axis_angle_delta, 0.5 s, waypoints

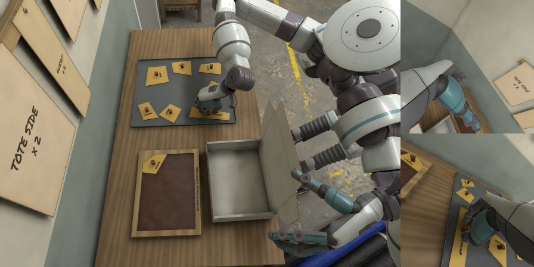R 619 -114 899, -1 0 -100, 88 -48 -1, 24, tips 21 36 153, 34 79 155, 9 81 154. L 563 423 1285, 73 -60 -34, -59 -79 15, 119, tips 21 13 152, 30 -130 154, 6 -130 154. Base. Camera 768 520 1834, -8 -49 -87, -98 19 -1

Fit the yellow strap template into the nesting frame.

right position: -0.1 0.0 -1.0; gripper: 0.7; thumb: 0.0 0.8 0.0; index: 0.0 -1.2 0.0; middle: 0.0 -1.0 0.0
left position: 0.0 0.0 0.0; thumb: 0.0 0.0 0.0
base: 0.0 0.0 0.0
